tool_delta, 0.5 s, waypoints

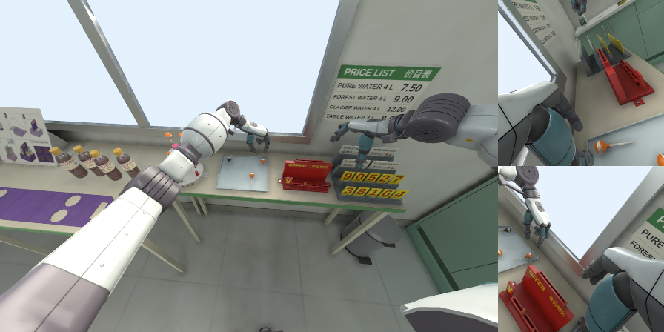R 359 414 456, -3 100 10, -30 -10 95, 119, tips 21 -14 152, 30 130 154, 6 130 154. L 56 579 654, 14 99 -2, -98 14 -12, 21, tips 22 -29 153, 22 -88 155, 9 -54 93. Base. Camera 678, 0 74 68, 100 0 0

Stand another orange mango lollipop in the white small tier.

R501500500500500500500t500500500i500500500m500500500 L500481516506501508500t500500500i500500500m500500500 B500500500
